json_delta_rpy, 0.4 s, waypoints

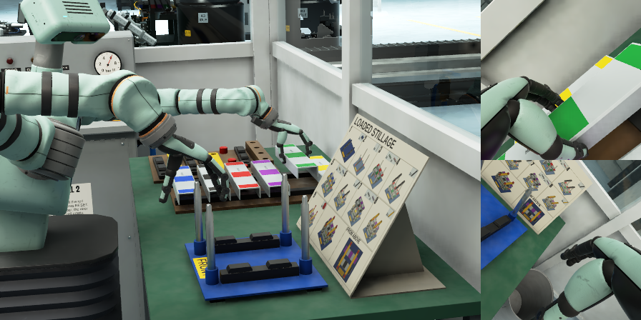R 335 -445 245, -1 0 -100, 100 0 -1, 81, tips 13 -10 103, 18 89 104, 3 90 105. L 683 323 91, 14 -14 -98, -99 -1 -14, 51, tips 13 -7 105, 17 -70 105, 3 -70 105. Base. Camera 227 -1733 648, 14 96 -26, 99 -15 -3

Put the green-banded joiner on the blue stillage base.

{"right": {"position": {"x": -0.1, "y": -0.4, "z": -0.2}, "rotation": {"roll": 0.1, "pitch": 0.0, "yaw": 0.0}}, "left": {"position": {"x": -29.9, "y": -61.5, "z": 60.4}, "rotation": {"roll": 0.0, "pitch": 0.0, "yaw": 0.5}, "grip": 0.45, "thumb": {"thumb_x": 0.9, "thumb_y": -19.2, "thumb_z": -2.1}, "index": {"index_x": -0.4, "index_y": 11.2, "index_z": -0.9}, "middle": {"middle_x": 0.3, "middle_y": 8.0, "middle_z": -1.2}}}
